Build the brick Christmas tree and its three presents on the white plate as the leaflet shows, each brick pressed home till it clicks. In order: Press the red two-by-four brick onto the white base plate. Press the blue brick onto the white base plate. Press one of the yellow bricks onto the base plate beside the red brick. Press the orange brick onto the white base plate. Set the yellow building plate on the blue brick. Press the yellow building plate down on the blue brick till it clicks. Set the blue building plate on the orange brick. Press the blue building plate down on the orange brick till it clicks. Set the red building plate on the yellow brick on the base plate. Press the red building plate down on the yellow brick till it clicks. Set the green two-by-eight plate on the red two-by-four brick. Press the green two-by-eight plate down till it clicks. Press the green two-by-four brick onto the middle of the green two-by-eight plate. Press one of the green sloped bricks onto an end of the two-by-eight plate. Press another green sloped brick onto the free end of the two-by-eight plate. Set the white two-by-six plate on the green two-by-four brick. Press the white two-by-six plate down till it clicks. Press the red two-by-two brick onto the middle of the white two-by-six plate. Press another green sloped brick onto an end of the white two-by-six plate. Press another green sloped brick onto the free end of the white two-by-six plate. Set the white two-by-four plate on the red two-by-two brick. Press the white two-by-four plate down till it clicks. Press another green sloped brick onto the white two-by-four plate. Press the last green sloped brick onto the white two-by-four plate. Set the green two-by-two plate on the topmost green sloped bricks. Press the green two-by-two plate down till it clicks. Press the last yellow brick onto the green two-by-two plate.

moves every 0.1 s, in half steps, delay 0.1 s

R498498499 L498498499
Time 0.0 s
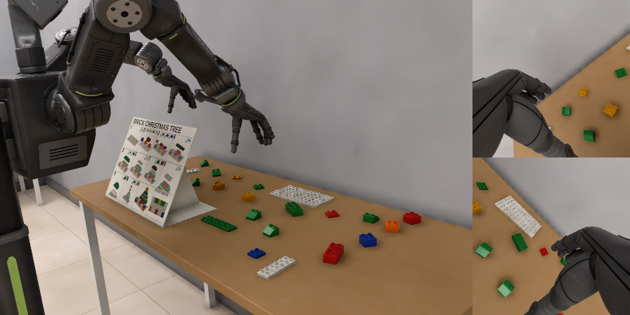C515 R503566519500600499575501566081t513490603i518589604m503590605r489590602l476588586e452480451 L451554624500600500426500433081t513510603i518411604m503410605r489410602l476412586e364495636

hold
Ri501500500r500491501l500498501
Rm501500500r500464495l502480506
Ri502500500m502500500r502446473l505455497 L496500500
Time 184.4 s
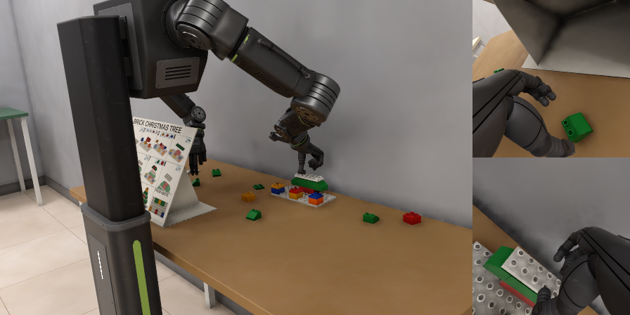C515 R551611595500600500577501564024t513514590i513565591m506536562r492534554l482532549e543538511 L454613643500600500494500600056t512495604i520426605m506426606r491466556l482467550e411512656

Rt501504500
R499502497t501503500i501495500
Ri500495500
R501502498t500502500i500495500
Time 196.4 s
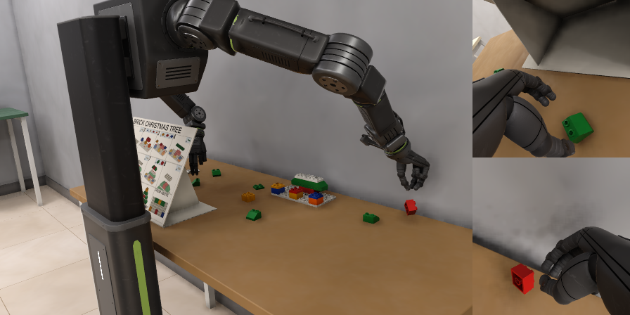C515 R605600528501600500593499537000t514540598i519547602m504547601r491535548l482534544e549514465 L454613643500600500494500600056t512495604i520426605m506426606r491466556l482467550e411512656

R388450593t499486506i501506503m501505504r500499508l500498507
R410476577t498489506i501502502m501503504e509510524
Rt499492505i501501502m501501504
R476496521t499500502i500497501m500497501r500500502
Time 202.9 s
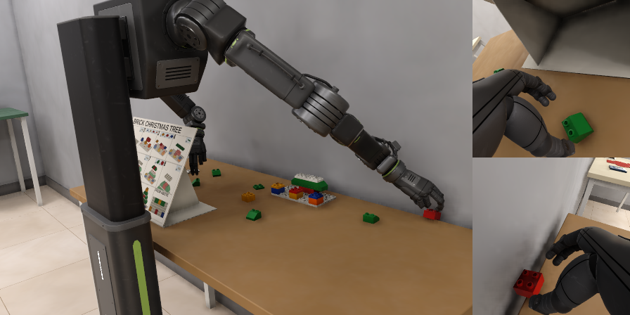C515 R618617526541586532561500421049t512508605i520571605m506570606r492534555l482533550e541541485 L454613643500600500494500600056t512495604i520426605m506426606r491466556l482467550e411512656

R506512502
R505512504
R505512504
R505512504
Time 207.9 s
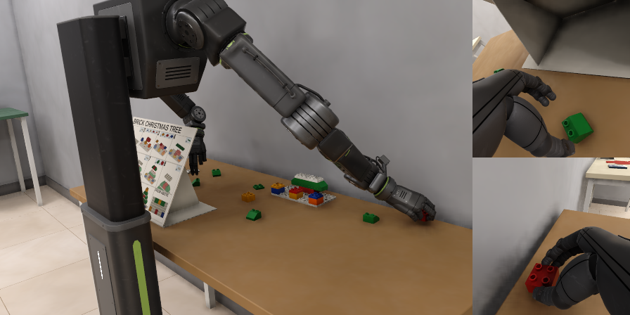C515 R611622520553575539562497421026t513518605i521557605m506557606r492534548l482534543e532547477 L454613643500600500494500600056t512495604i520426605m506426606r491466556l482467550e411512656

R479512482504500495500e470520488
R487508489e480514497
R493506496e485512501
R497502497
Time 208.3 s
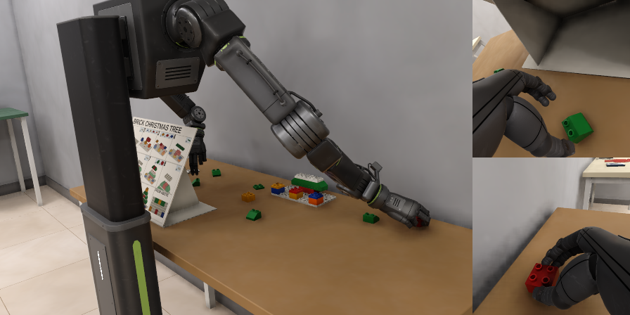C515 R608624518555573541562497422026t513518605i521557605m506557606r492534548l482534543e527550475 L454613643500600500494500600056t512495604i520426605m506426606r491466556l482467550e411512656

hold
hold
hold
Rt502520495i498491498m499489496r500501500l500501500
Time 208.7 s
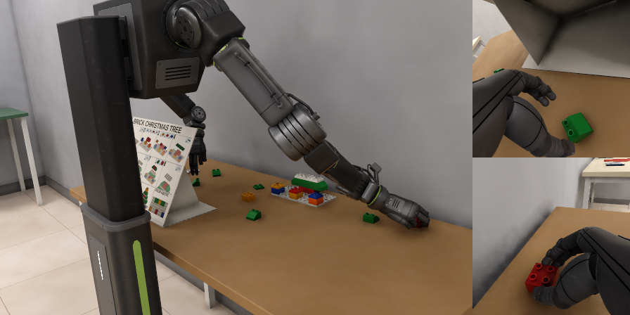C515 R607624517555573541562497422026t513518605i521557605m506557606r492534548l482534543e527550475 L454613643500600500494500600056t512495604i520426605m506426606r491466556l482467550e411512656

Rt501507499i499497499m499496499l500501500
Rt500499500i500501500m500501500r500499500l500499500
Rm500501500r500499500l500499500
Rt499499500i500502500m501502500
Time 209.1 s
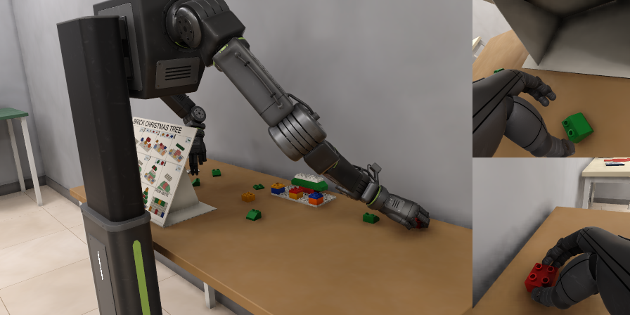C515 R607624517555573541562497422030t514516605i520558605m506558606r492534548l482534543e527550475 L454613643500600500494500600056t512495604i520426605m506426606r491466556l482467550e411512656

Rt500498500i500502500m500502500
Rt500495500i500506500m500507500r500500501l500500501
Rt500491499i500510500m499511499
Rt499490499i500513500m499513499r500500504l501499504
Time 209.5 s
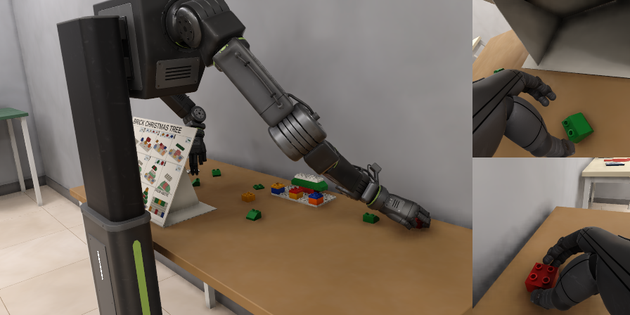C515 R607624517555573541562497422040t513512605i520564605m506565606r492534548l481534544e527550475 L454613643500600500494500600056t512495604i520426605m506426606r491466556l482467550e411512656

Rt499493500l501499503
hold
Rr500500502l500500501
Rl500500501
Rr500500502l500500501
Rl500500501e492506504
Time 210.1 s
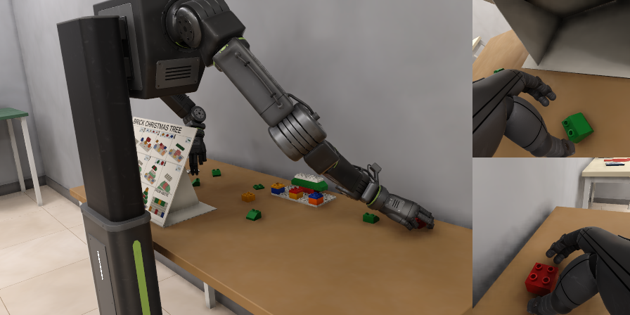C515 R607624517555573541562497422057t512504605i520574605m505574605r492534553l482533547e527550475 L454613643500600500494500600056t512495604i520426605m506426606r491466556l482467550e411512656

Rr500500502l500500501
R498498499l500500501
R498492499r500500502l500500501e489508501
R498486499498498499500l500500501e487508495
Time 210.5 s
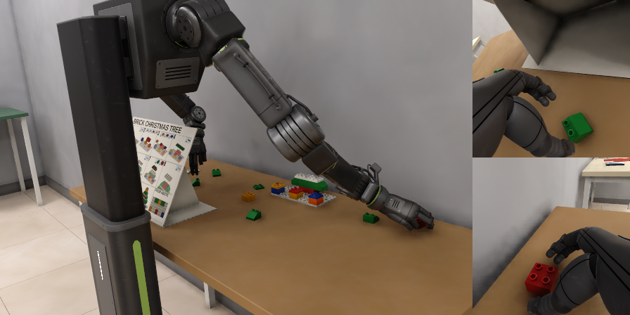C515 R607624517555573541562497422057t512504605i520574605m505574605r492534555l482533549e526551475 L454613643500600500494500600056t512495604i520426605m506426606r491466556l482467550e411512656

R501478498492486499500e489500482
R501470496485474501500l501500501
R503466497480462502500
R503464499478458503500
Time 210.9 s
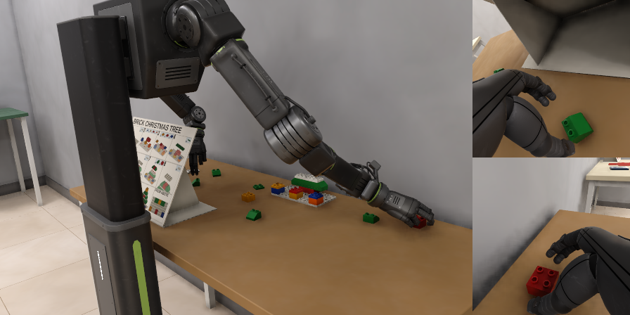C515 R607621517552575541568493427057t512504605i520574605m505574605r492534556l482533550e525550471 L454613643500600500494500600056t512495604i520426605m506426606r491466556l482467550e411512656

R503462499476454502500
R503462499473454504500
R503466499473454504500
R502468501475454504500
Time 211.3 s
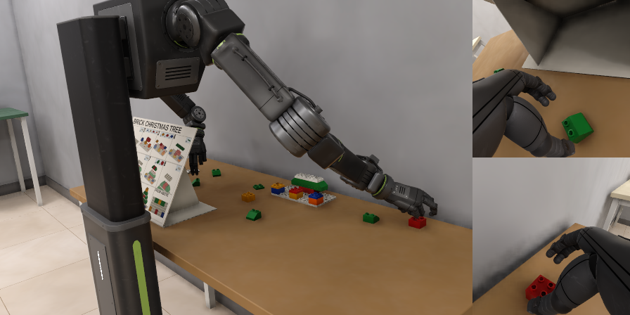C515 R608616518540581542583486447057t512505605i520574605m505574605r492534556l483533550e529543464 L454613643500600500494500600056t512495604i520426605m506426606r491466556l482467550e411512656

R502478501475454504500
R502486501475454504500
R502492501475454504500
R502496501475454504500
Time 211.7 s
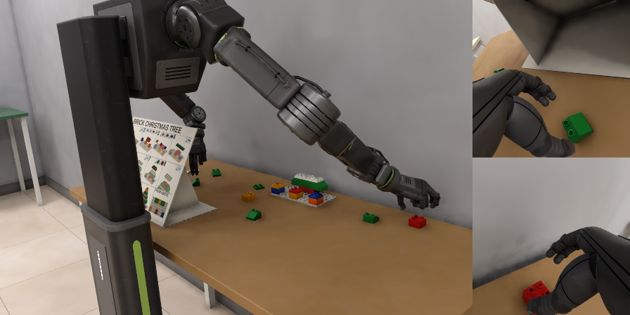C515 R608613518528588539594483471057t512505605i520574605m505574605r492534556l483533550e532537461 L454613643500600500494500600056t512495604i520426605m506426606r491466556l482467550e411512656

R502496501476454502500
R501496503476454502500
R501496503476454502500
R501496503475454504500
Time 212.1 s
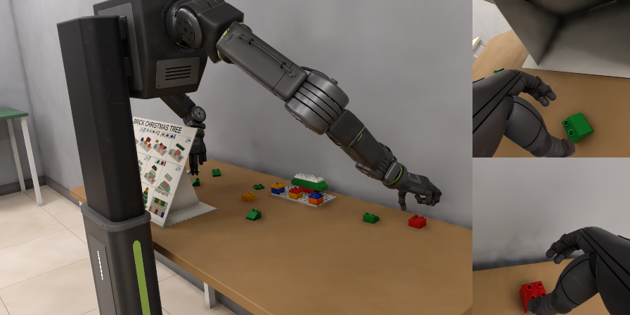C515 R608613518518593532598482497057t512505605i520574605m505574605r492534556l483533550e536532460 L454613643500600500494500600056t512495604i520426605m506426606r491466556l482467550e411512656

R502496501473454504500
R501496503473454504500
R501496503473454504500
R501496503475454504500
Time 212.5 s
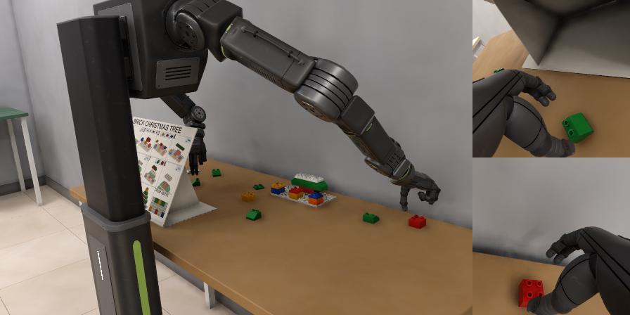C515 R608613519509597522596486523057t512505605i520574605m505574605r492534556l483533550e542526462 L454613643500600500494500600056t512495604i520426605m506426606r491466556l482467550e411512656

R501496503475454504500
R501496503475454504500
R501496503473454504500
R502494501474458502500
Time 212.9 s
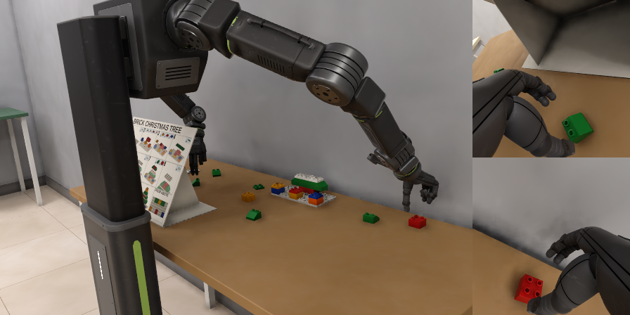C515 R608613519502599511588493548057t512505605i520574605m505574605r492534556l483533550e548519468 L454613643500600500494500600056t512495604i520426605m506426606r491466556l482467550e411512656

R503494497481470500500
R502494494489482501500
hold
hold
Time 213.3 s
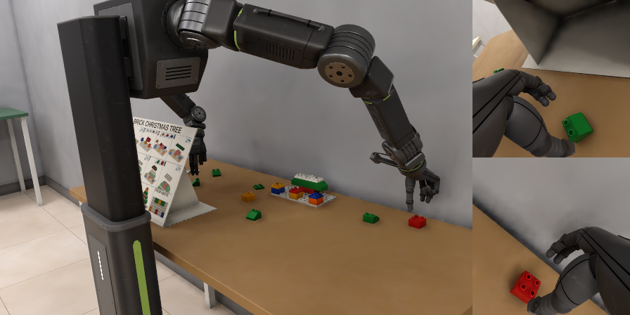C515 R609613519500600501579499562057t512505605i520574605m505574605r492534556l483533550e553513473 L454613643500600500494500600056t512495604i520426605m506426606r491466556l482467550e411512656

hold
hold
hold
hold
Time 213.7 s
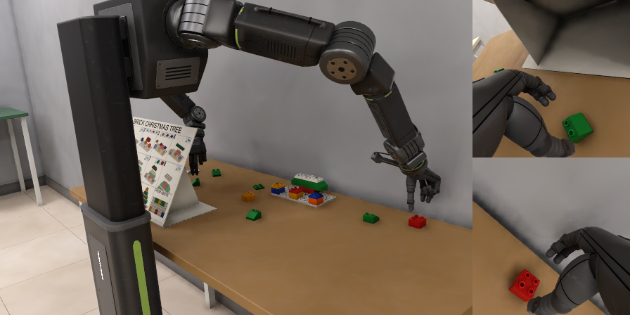C515 R609612519500600501578499562057t512505605i520574605m505574605r492534556l483533550e553513473 L454613643500600500494500600056t512495604i520426605m506426606r491466556l482467550e411512656

hold
R496500501
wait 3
R497518501498500499500t500502500i499498500m500497500
R497538503498502499500t500504500i499495500m500495500
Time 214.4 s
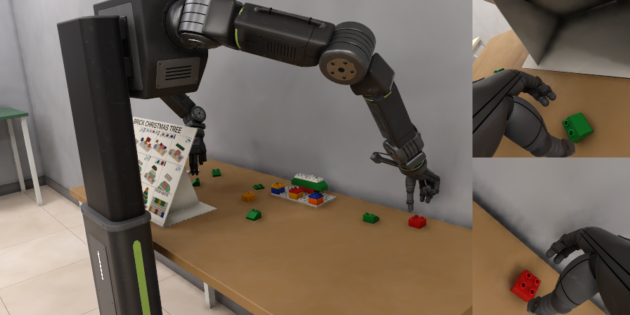C515 R608613519500600501578500562056t512505605i520574605m505573605r492534556l483533550e553513474 L454613643500600500494500600056t512495604i520426605m506426606r491466556l482467550e411512656

R497552503
R497552503498502499500t500504500i500495500m500495500
R497544501t500504500i500495500m500495500
R496534501i500495500m500495500
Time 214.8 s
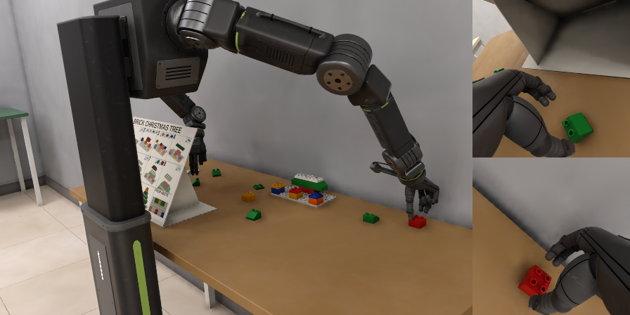C515 R608621520500600500579500562045t512509605i520567605m505567605r492534556l483533550e552520478 L454613643500600500494500600056t512495604i520426605m506426606r491466556l482467550e411512656

Rt500504500i500495500m500495500
Rt500504500i500495500m500495500
Rt500504500i500495500m500495500
R498500499t500504500i500495500m500495500
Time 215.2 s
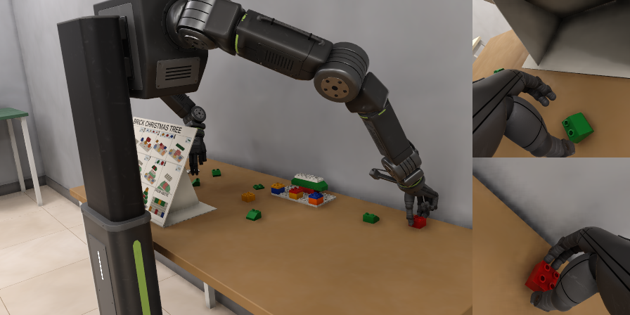C515 R608624520500600499579500562034t513514605i520561605m505561605r492534556l483533550e551522479 L454613643500600500494500600056t512495604i520426605m506426606r491466556l482467550e411512656

Rt500505500i500495500m500495500
Rt500505500i500495500m500495500
Rt500501500m500500501
Rt501510498i500495499m500496499r500500499l500500499
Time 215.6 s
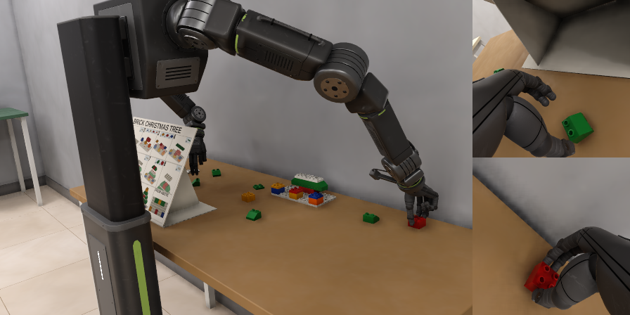C515 R608624520500600499579500561029t512516605i520557606m505557606r492534556l483533550e551523479 L454613643500600500494500600056t512495604i520426605m506426606r491466556l482467550e411512656

Rt502520495i499492497m500492496r500500497l500500498
Rt503527492i499488496m499488495
Rl500500498
Rt502527492i498486496m499487495r500500498l500500498
R498496499t502526492r500500498
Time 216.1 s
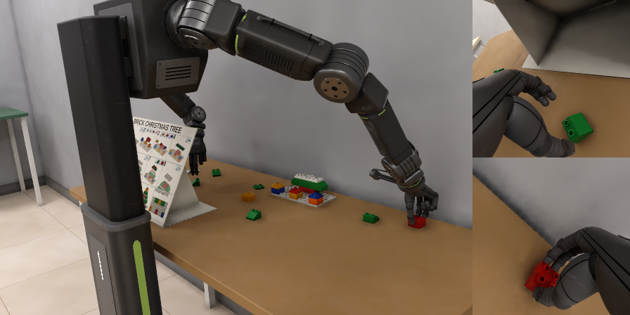C515 R608624520500600499579500561026t513518604i520557605m505557605r492534553l482533548e551523479 L454613643500600500494500600056t512495604i520426605m506426606r491466556l482467550e411512656

R498490499r500500498l501500498
R498480499
R499462497r500500498l500501498
R499444497
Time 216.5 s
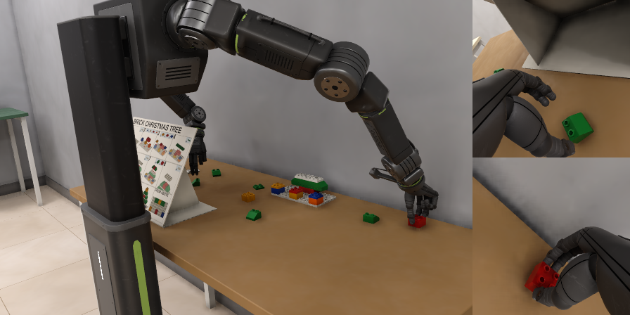C515 R608622520500600499579500561026t513518605i519556605m505556605r492534551l483533546e551521478 L454613643500600500494500600056t512495604i520426605m506426606r491466556l482467550e411512656

R496418501500506500500e511432461
R490392505500514500500r499501498l500501498e509418450
R479370518500524500500
R468358533502530501500
